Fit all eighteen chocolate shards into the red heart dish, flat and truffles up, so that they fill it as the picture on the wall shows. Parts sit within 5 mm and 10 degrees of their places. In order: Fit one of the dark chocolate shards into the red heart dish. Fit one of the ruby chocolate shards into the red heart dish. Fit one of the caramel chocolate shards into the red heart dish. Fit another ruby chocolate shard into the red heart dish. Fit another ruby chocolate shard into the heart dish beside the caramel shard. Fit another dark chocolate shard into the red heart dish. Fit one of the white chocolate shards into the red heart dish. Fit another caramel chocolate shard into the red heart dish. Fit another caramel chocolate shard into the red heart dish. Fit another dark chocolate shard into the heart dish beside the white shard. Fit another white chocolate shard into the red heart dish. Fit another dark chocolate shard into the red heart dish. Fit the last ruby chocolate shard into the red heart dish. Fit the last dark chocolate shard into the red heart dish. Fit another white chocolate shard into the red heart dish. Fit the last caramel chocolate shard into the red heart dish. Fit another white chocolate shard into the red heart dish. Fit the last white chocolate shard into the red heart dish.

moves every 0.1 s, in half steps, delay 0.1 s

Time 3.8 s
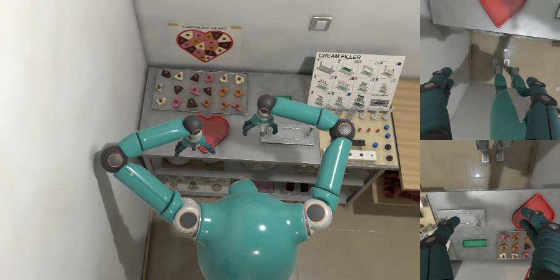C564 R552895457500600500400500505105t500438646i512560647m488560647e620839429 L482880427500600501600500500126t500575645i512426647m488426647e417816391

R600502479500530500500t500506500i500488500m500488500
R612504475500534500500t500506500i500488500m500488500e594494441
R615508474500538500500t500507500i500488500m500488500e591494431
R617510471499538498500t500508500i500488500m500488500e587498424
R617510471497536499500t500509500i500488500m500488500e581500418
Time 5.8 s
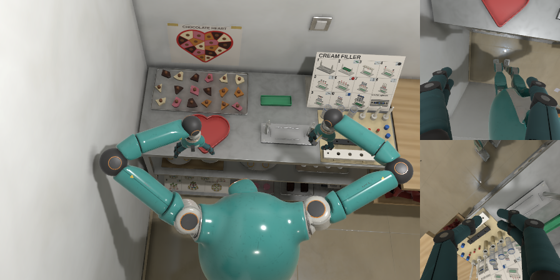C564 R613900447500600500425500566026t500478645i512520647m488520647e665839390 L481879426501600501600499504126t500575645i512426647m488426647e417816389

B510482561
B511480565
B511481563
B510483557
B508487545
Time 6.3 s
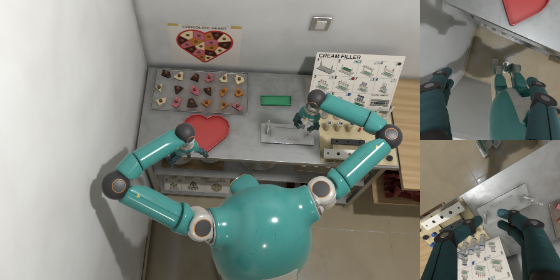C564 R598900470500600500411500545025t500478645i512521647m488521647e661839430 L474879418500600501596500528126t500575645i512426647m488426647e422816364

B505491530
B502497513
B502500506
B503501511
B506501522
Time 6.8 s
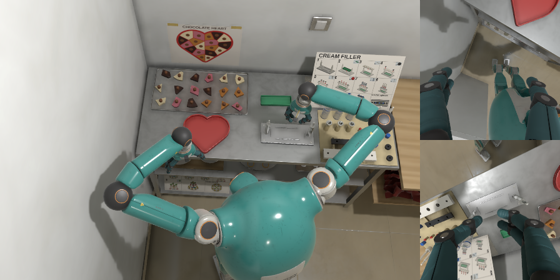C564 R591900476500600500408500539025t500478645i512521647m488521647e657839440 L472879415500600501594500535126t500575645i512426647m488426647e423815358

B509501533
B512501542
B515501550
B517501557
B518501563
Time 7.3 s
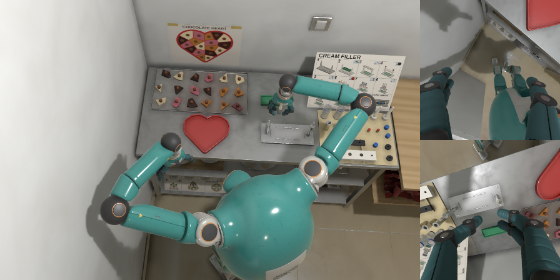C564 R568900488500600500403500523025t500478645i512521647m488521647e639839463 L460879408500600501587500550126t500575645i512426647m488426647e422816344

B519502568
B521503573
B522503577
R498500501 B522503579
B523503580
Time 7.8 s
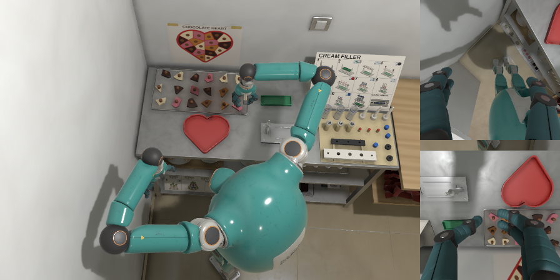C564 R526900499500600500400500495025t500478645i512521647m488521647e601839495 L445880392500600501569499572126t500575645i512426647m488426647e425816319

B523503581
B522503580
B522503577
B521502573
B520502569
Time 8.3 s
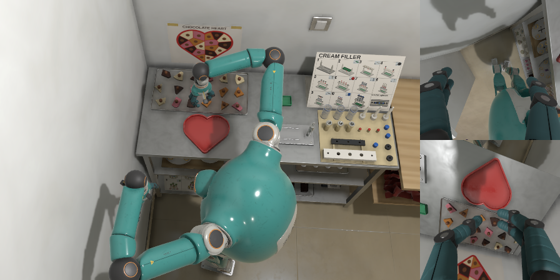C564 R484900497500600500405500468025t500478645i512521647m488521647e562839512 L434879373500600501548499588126t500575645i512426647m488426647e434816300

B518502564
B516502557
B514501550
B512501542
B509501533
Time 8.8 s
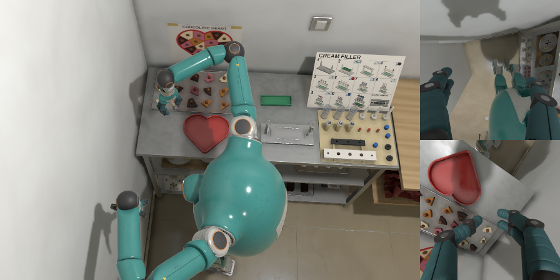C564 R451900488500600500414500448025t500478645i512521647m488521647e522839520 L430880355499600501527499596126t500575645i512426647m488426647e446816284

B507501524
B504500514
hold
hold
hold
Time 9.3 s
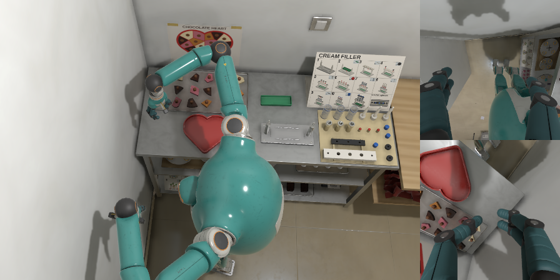C564 R442900484500600500418500443025t500478645i512521647m488521647e508839520 L430879351499600501521500598126t500575645i512426647m488426647e451816279

hold
hold
hold
hold
hold
R500508500499500498500e495512504 L498508501499500498500e487520500
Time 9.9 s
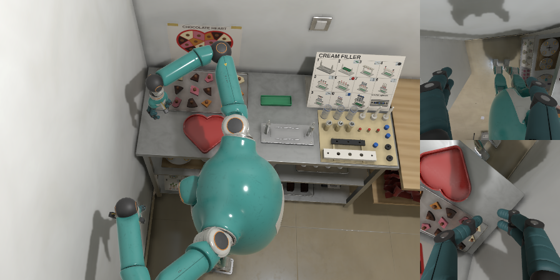C564 R442900484500600500418500443025t500478645i512521647m488521647e508839520 L429880351499600501521500598126t500575645i512426647m488426647e451816279

R498528501499500496500e488536510 L496526501499500496500e460554494
R496548499499500496500e482560516 L494546502499500496500e443588491
R498554501e485570518 L494554502499500498500e440604490
R500554500502500499500e490568516 L500554500e446608490
R502546499e495560510 L504546499e456598495
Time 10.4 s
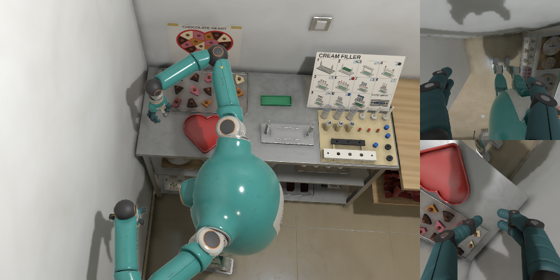C564 R442910484503600499418502443025t500478645i512521647m488521647e505850523 L428889351503600500521500598126t500575645i512426647m488426647e440832278

R502542499e499556509 L504544499e463590497
R502536499501500502500e500550506 L502538499e467582502
R500534500e502548506 L502536499501500502500e468580504
R500532500501500502500e501544504 L502534499e468576506
R500526500501500502500e501540504 L502526499501500502500e468572510
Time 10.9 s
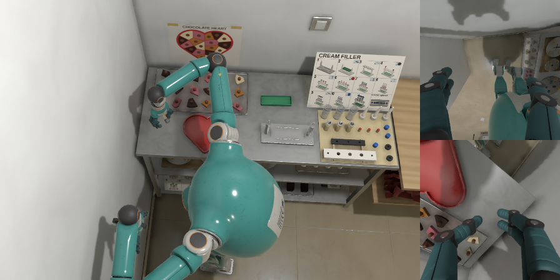C564 R442922484502600500418502443025t500478645i512521647m488521647e504865525 L429901351501600500521499598126t500575645i512426647m488426647e430857277

R500514500501500502500e503534501 L502514499e469564514
R500502500e502518499 Le476540512
Re500504500 L501498502
hold
R500504500 L500504500500500500500
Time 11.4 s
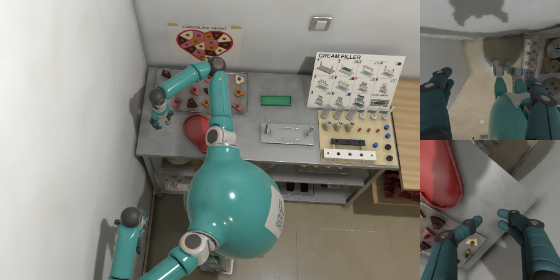C564 R442924484500600500418500443025t500478645i512521647m488521647e504871526 L429904351500600501521499598126t500575645i512426647m488426647e424870280

hold
R501502502
R501502508
R500502525
R499500551
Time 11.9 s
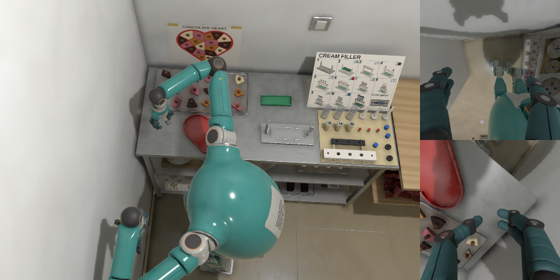C564 R442925486500600500418501443025t500478645i512521647m488521647e506870526 L429904351500600501521499598126t500575645i512426647m488426647e424870279

R500500580
R499500608
R498504625
R498510633
R499516635
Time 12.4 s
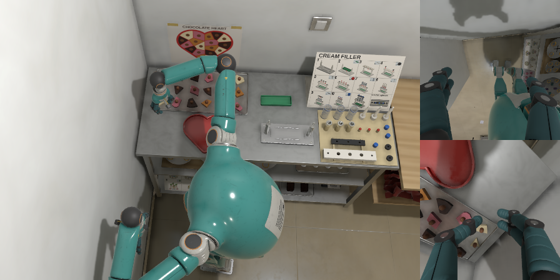C564 R441925508500600499418500443025t500478645i512521647m488521647e515862523 L430904350500600501521499598126t500575645i512426647m488426647e424870279

R499526635
R497536635
R497544635
R498548633
R498550631
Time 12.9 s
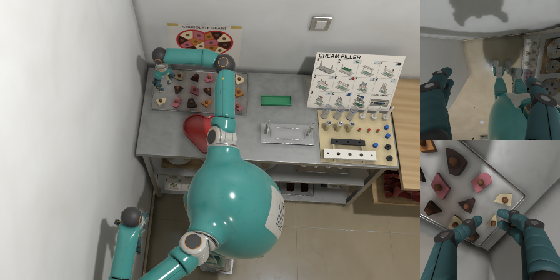C564 R441934549500600499418499443025t500478645i512521647m488521647e510870525 L429904351500600501521499598126t500575645i512426647m488426647e424870279

R496548619
R497544597
R497536568
R497526537
R498516513
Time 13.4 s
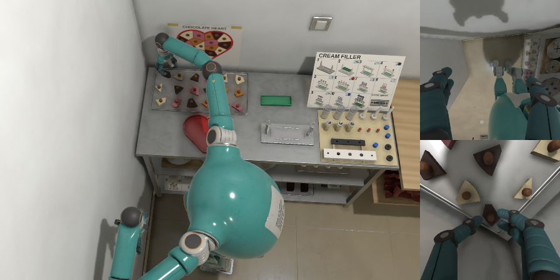C564 R440944574499600499418499443025t500478645i512521647m488521647e499883527 L429904351500600501521499598126t500575645i512426647m488426647e424870279

hold
R498502501
hold
hold
hold
R492504502t500501500i500498500m500498500
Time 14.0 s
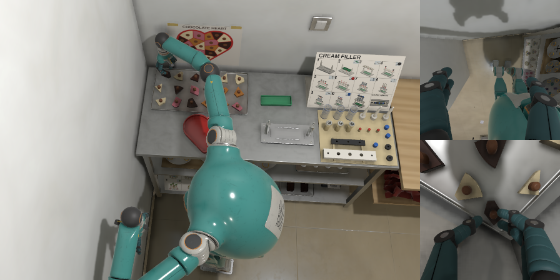C564 R440946576500600500418500443025t500478645i512521647m488521647e497885527 L429904351500600501521499598126t500575645i512426647m488426647e424870279

R486510502t500507498i500494498m500494498
R490518501t500503499i500497499m500497499
R496522501t500508498i500494498m500494498
R501520502t500498501i500502501m500502501
R500516500
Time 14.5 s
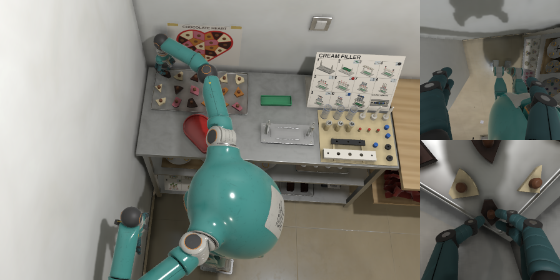C564 R438950577500600500418500443014t500484644i512515645m488515645e495888527 L429904351500600501521499598126t500575645i512426647m488426647e424870279

R500510500
Rt500498501
hold
hold
Rt500505500i500495500m500495500
R500502500
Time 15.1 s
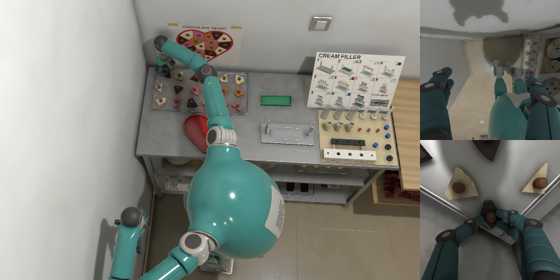C564 R438952577500600500418500443019t500481646i512518647m488518647e495889527 L429904351500600501521499598126t500575645i512426647m488426647e424870279

Rt500505500i500495500m500495500
R499504498t500505500i500495500m500495500
Rt500505500i500495500m500495500
R500502500t500500499i500499500m500495500
Rt500503499i500498499m500499499
R500500500t500507497i500495498m500497498
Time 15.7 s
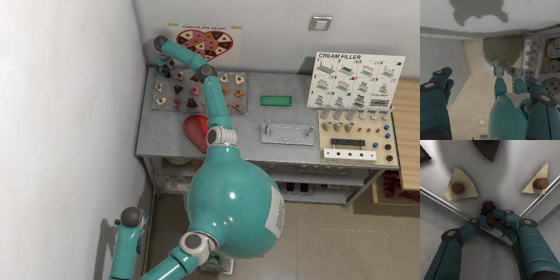C564 R438952576499600500418500443009t500486646i512512647m488511647e495889527 L429904350500600501521499598126t500575645i512426647m488426647e424870279

R500488500t500511496i500493497m500495497
R500474500i500492497m500493497
R500454494
R500440481
R501432456
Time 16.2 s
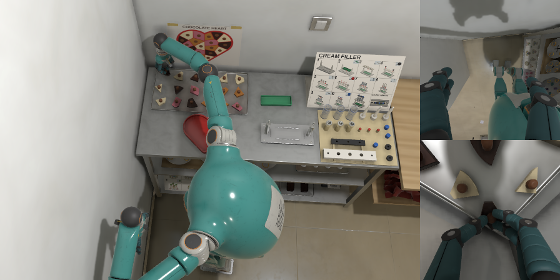C564 R438943575500600500418500443006t500488645i512512647m488511646e497885527 L429904351500600501521499598126t500575645i512426647m488426647e424870279

R500434429
R503448403
R502464386
R501484392
R501496411
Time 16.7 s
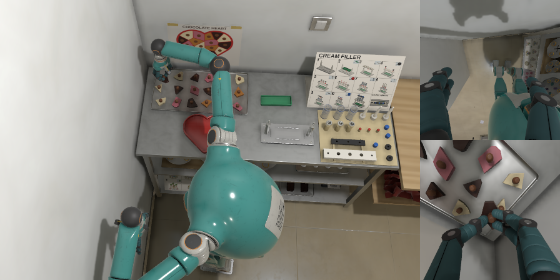C564 R439931552500600501418500443005t500489645i512511646m488511646e508872526 L430904351500600501521499598126t500575645i512426647m488426647e424870279

R501500443
R500500473
R501500489
hold
hold
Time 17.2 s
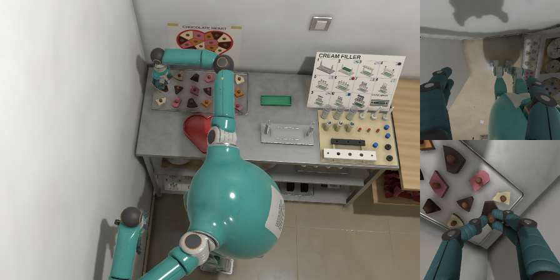C564 R439931541500600500418500443005t500489645i512511646m488511646e512866524 L429904351500600501521499598126t500575645i512426647m488426647e424870279

hold
B497500496
B490498483
B480496465
B470495450
B463495440
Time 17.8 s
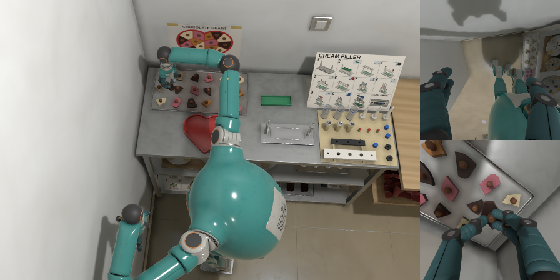C564 R451931545500600500415500448005t500489645i512511646m488511646e524867524 L431905355500600501526499597126t500575645i512426647m488426647e423870284

B461495436
R499500498 B463495438
B469495446
B477496460
B487498477
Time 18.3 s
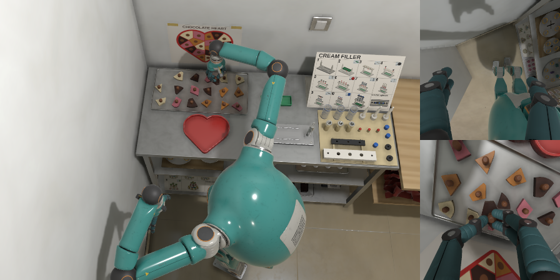C564 R513931553499600500405499470005t500489645i512511646m488511646e580866515 L449904373500600501548499588126t500575645i512426647m488426647e423870308

hold
hold
R496500501
hold
hold
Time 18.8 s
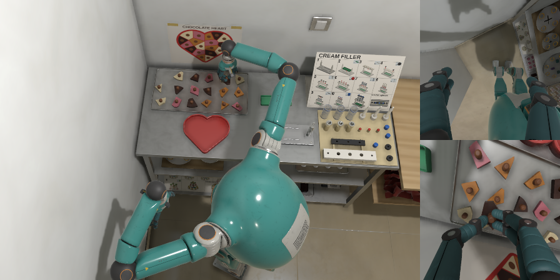C564 R518931553500600500404500472005t500489645i512511646m488511646e583867514 L449905375500600501550499586126t500575645i512426647m488426647e422870309

hold
hold
R498500494
R497500484500498500500
R490500463500494500500
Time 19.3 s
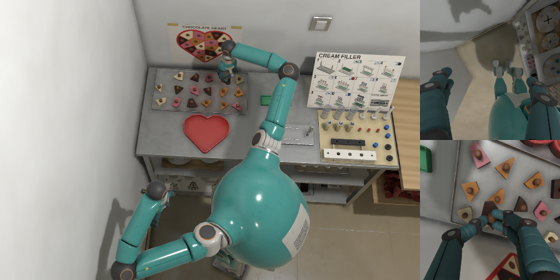C564 R519931553500600500404500472005t500489645i512511646m488511646e583866514 L450905375500600501550499586126t500575645i512426647m488426647e422870309

R483500440500490500500
R476500413500486500500
R470500394500482500500
R469500384500480500500
R468500380498480501500
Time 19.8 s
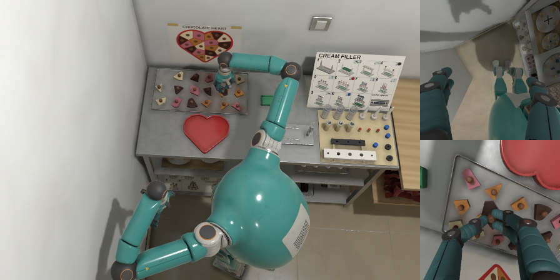C564 R513931531500600501408500460005t500489645i512511646m488511646e585862511 L450904375500600501550499586126t500575645i512426647m488426647e422870309

R466502379498480501500
R466504379498480501500
R466512381498480501500
R467520383498480501500e432578538
R469526390498482501500
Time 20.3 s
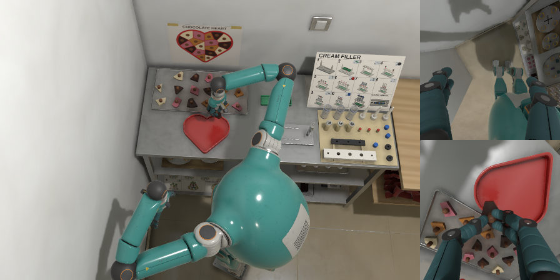C564 R504933498500600501418500443005t500489645i512511646m488511646e574876519 L450904375500600501550499586126t500575645i512426647m488426647e422870309

R473528404497484499500
R481530428497488499500
R487528454498492501500
R495522477
R499514490
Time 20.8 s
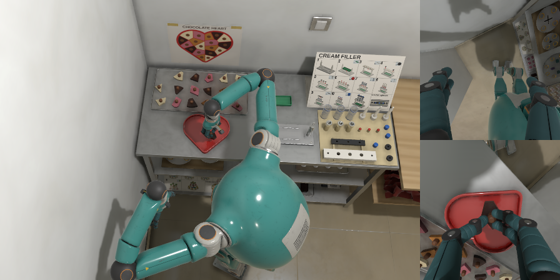C564 R499940478500600500425500434005t500489645i512511646m488511646e559890523 L450904375500600501550499586126t500575645i512426647m488426647e422870309

R499508498
hold
hold
hold
hold
R497510503505500496500
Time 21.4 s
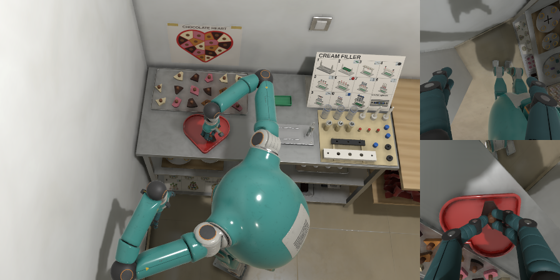C564 R499942477500600500425500434005t500489645i512511646m488511646e558891523 L450904375500600501550499586126t500575645i512426647m488426647e422870309

R495522504509500495500
R495526504
R498526501504500499500
R500522500
R500516500
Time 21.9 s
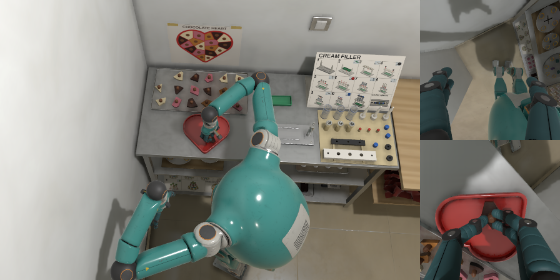C564 R498948478503600505425505434005t500489645i512511646m488511646e554896523 L450904375500600501550499586126t500575645i512426647m488426647e422870309

R500512500
R501512497
R503510497i500492497
R501506497
hold
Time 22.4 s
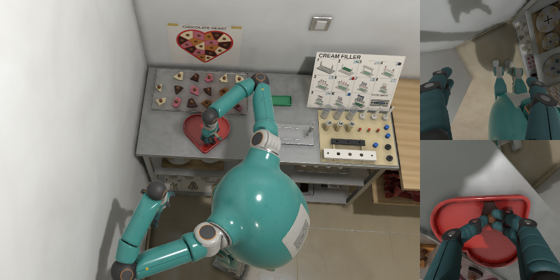C564 R498951477502600505425505434005t500489645i512511646m488511646e555898522 L450904375500600501550499586126t500575645i512426647m488426647e422870309

R500502500
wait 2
Rt500504499i500496499m500497499
R500500500t500499500i500499500m500499500
Rt500498500i500502500m500502500
Rt500497500i500503500m500503500
R500494500t500497500i500504500m500504500
R500486500t500492500i500508500m500509500
R501478502i500507500m500507500
R499472504
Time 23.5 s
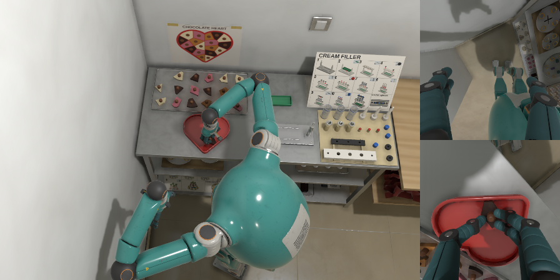C564 R498949477503600505425505434019t500481645i512517647m488518646e554896523 L450904375500600501550499586126t500575645i512426647m488426647e422870309

R495470516
R492472534
R486480561498500501500
R479488584
R472494603
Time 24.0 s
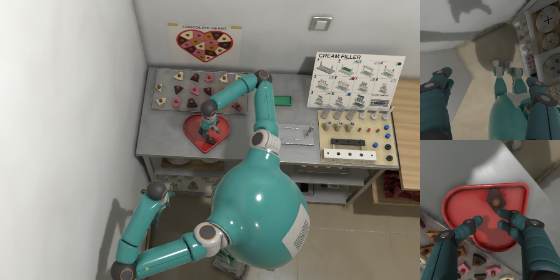C564 R496942487502600504425504434025t500478645i512521647m488521646e560890523 L450904375500600501550499586126t500575645i512426647m488426647e422870309

R469498613498500501500
R470500617
R470500617501500502500
R470504617501500502500
R470506617
